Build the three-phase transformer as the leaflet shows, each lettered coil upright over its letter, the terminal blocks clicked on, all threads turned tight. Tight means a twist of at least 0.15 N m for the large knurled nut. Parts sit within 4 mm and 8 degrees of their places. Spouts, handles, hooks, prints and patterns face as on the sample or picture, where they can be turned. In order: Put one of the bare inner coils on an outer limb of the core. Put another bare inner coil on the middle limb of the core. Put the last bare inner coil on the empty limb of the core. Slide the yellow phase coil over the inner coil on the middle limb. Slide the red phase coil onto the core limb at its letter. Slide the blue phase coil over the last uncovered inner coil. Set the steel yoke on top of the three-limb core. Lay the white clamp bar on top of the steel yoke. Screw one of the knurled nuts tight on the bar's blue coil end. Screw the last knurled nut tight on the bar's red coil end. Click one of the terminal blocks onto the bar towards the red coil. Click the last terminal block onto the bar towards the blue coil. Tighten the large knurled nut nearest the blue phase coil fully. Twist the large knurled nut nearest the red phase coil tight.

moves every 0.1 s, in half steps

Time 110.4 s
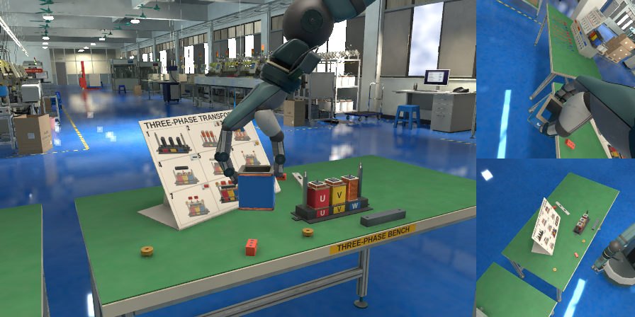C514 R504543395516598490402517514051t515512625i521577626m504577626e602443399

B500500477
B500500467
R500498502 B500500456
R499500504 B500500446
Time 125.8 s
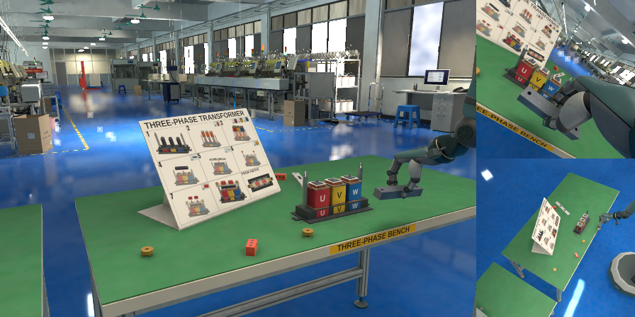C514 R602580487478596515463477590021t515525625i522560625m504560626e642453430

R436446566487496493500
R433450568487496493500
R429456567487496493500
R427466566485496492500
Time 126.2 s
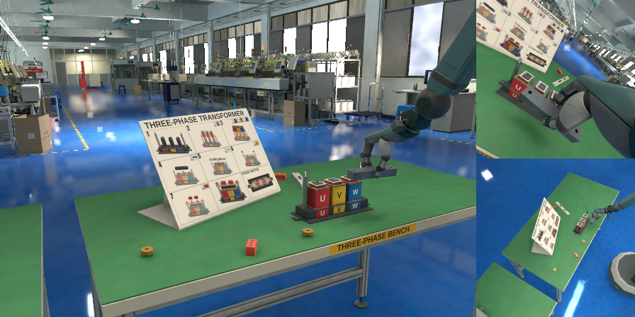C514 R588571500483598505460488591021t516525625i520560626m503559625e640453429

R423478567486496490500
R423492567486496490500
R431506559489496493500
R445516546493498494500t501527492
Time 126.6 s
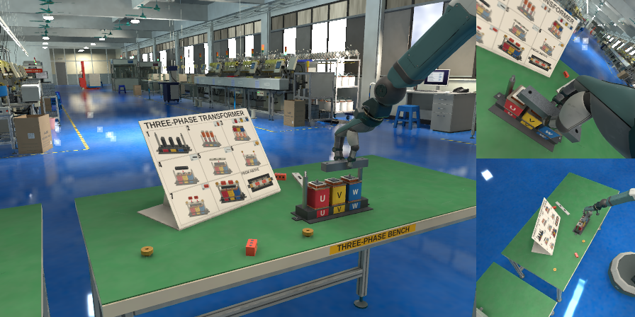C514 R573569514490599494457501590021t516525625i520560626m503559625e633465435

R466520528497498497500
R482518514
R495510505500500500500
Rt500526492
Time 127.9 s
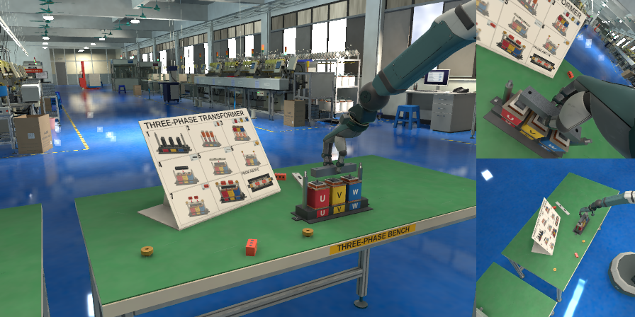C514 R567574519492599491456505589021t515525625i520561626m503560625e630474438

R501496496506496501500
R501498494510494502500t499526492
R502502492508494500500
R501504496506494500500
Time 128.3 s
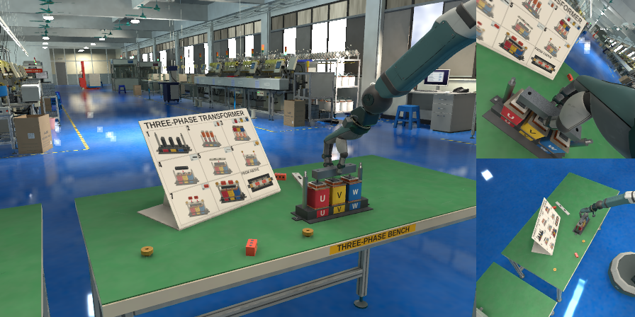C514 R567575518492600495452500588021t514525625i520560626m503560625e631473437

R500508498
R500508498
R500510498
R502510500
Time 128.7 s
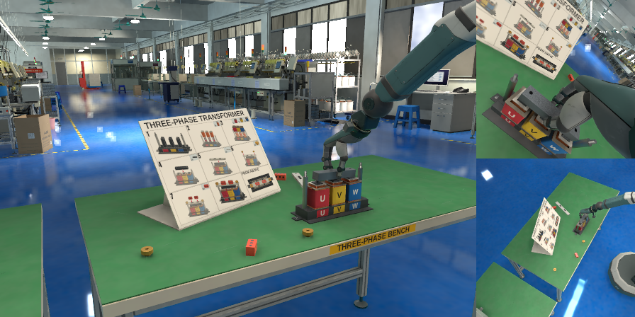C514 R567577518492600497451499587021t514525625i520560626m503561625e630474438

R502508500
hold
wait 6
R500496498
R500486498
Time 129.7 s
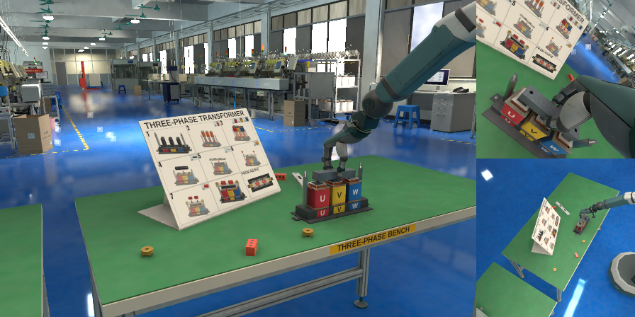C514 R567577518492600496452499587021t514525625i520560626m503561625e630474438

R500478500t502526492
R502474500
R502480500
hold
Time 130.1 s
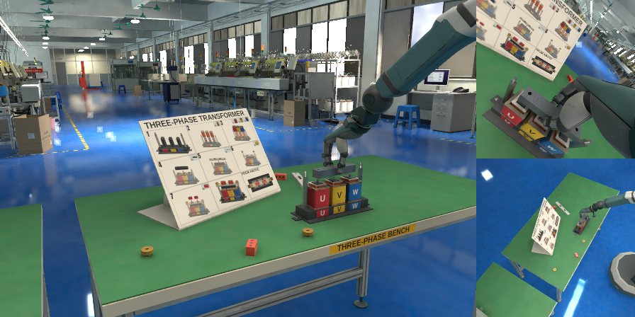C514 R567574518492600496451499587021t514525625i520560626m503561625e631472437

hold
hold
hold
hold
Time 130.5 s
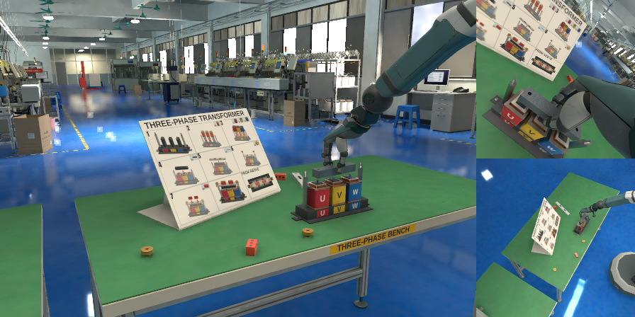C514 R567574518492600496451499587021t514525625i520560626m503561625e631472437

hold
R502498500498504501500
R502500500493508502500
R501504502494508500500
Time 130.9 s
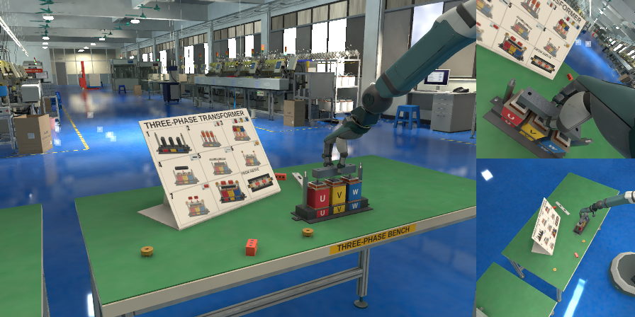C514 R567574518491599494454501589021t514525625i520560626m503560625e631472437

R501506502494504500500
R502508500
R500510498
R500510498500500500500
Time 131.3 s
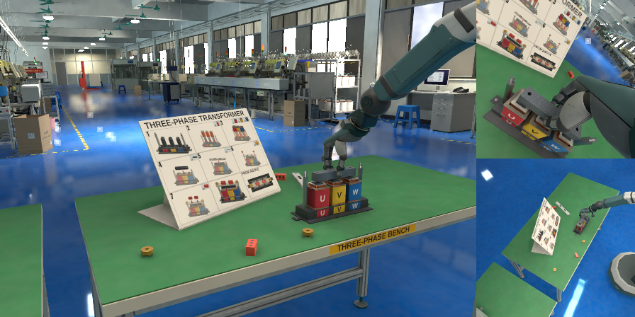C514 R567577518491599492456503590021t514525625i520560626m503561625e630475438

R502510499
R502504499
hold
hold
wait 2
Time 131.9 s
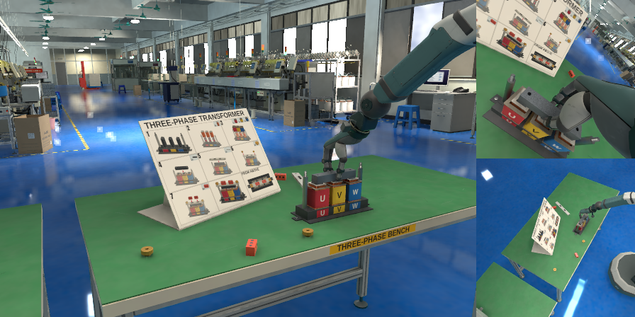C514 R567578518491599492456503590021t514525625i520560626m503561625e630476439

R500500498t501514497i500493498m501494498
Rt500499500i500499500m500499500
R500498498t500498500i500502500m500502500
R500494498t500496500i500504500m500504500
R500478498t500492499i500513499m500512499
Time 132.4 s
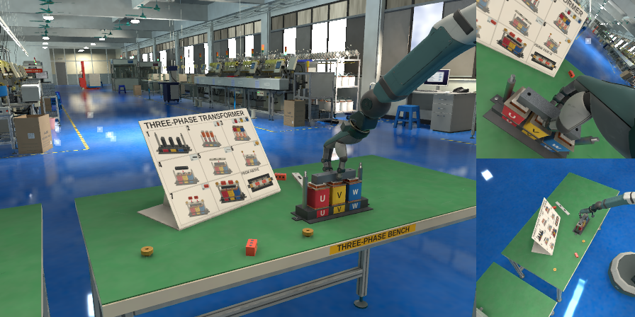C514 R567577518491599492456503590028t514522625i520564626m503564625e630475439

R501460496502498500500t501493499i500514499m500514499
R495446486512492503500t501498499i500509499m501509500
R490446473521486505500
R487456462529480507500t501503500i501499500
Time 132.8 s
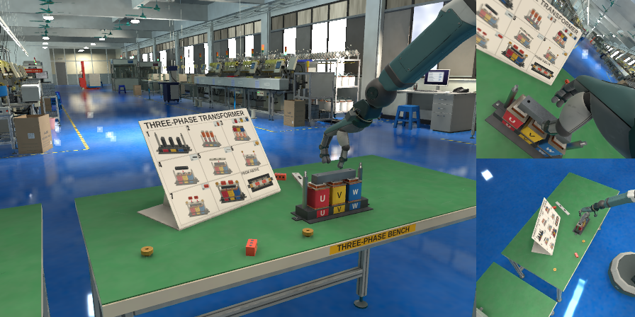C514 R565567515489599502450493586043t515518624i520575625m504575625e631467435

R486470457533478506500m500499500
R487482455533478506500
R486488451532478504500
R487490445530476497500
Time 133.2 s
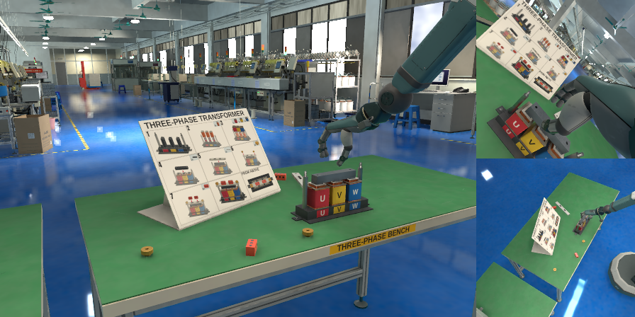C514 R563563508484596521439474575040t515519624i521574625m504575625e632459428

R484490440525472490500
R482490440517472482500
R480492441512472476500
R483496444507472473500
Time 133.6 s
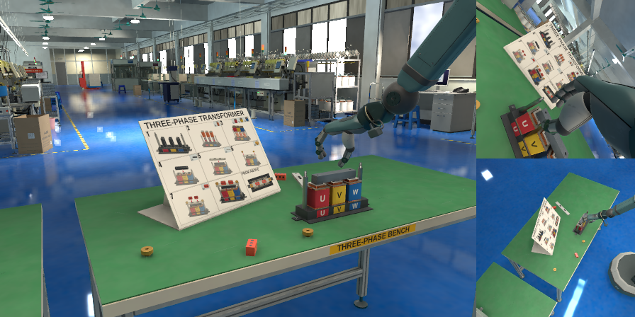C514 R560561496489594532423472557040t515519624i521574625m504574625e631454423

R484498449502472469500
R487498453497474470500
R488496458497478472500
R492498467495482478500
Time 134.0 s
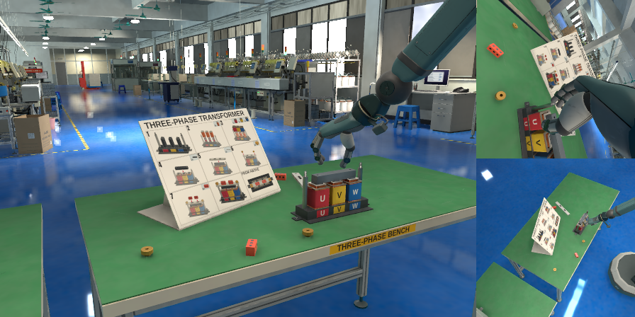C514 R558561486504595531409491540040t515519624i521574625m504574625e629451418

R494500476496488484500
R497500489498494491500
hold
hold
hold
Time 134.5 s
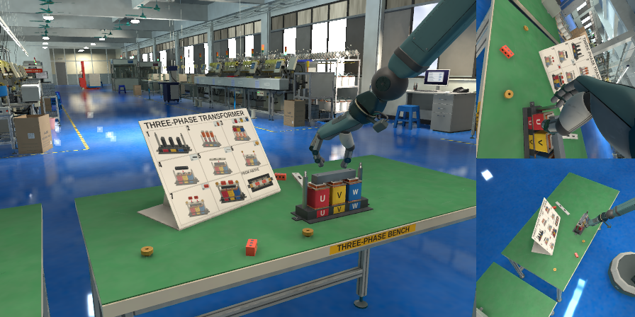C514 R557561484508595530407497536040t515519624i521574625m504574625e629451417

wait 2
R500502500
hold
R500500500500500500500
hold
R500500500
Rt500499501i500502501m500499500
Rt500493502i499510502m500491496
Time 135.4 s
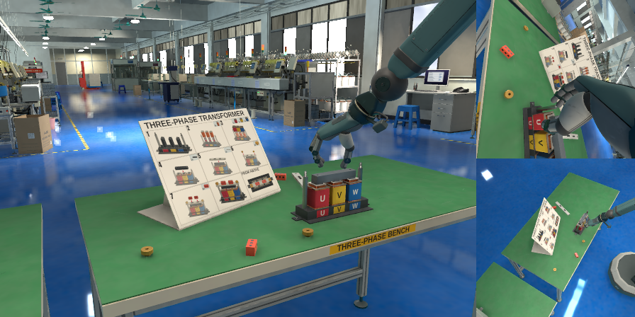C514 R557561484508595530407497536040t515519624i521575625m504574625e629451417

Rt500482501i497520501m501476479
Rt500474499i495523499m502471459
Rt500476497i495521497m502480459
Rm501493475
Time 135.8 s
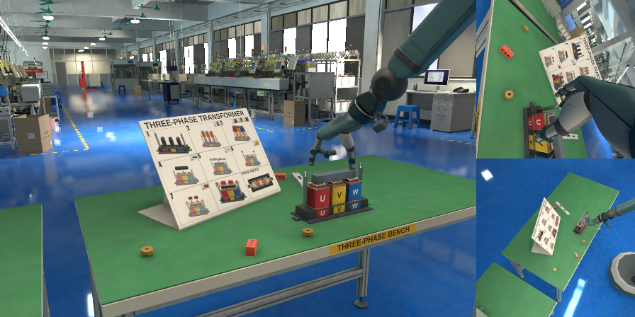C514 R557561484508595530407497536062t515495625i517600626m506544587e629451417

Rt500493498m500500488
Rm500500495
Rm500500496
B501500499
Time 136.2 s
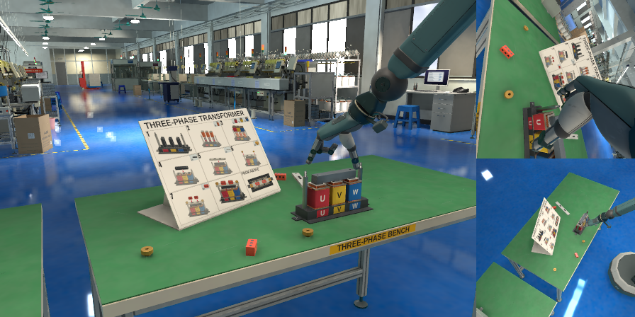C514 R557561484508595530407497536072t515488623i516605624m506544575e629451417

B508500497
B518500494
B531500490
B542499486
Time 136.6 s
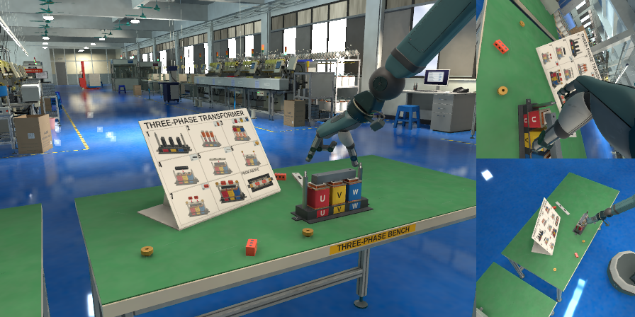C514 R558561492509595530407496537072t515488623i516605624m506544574e629451424

B552499482
B559499481
B565499480
B569499478
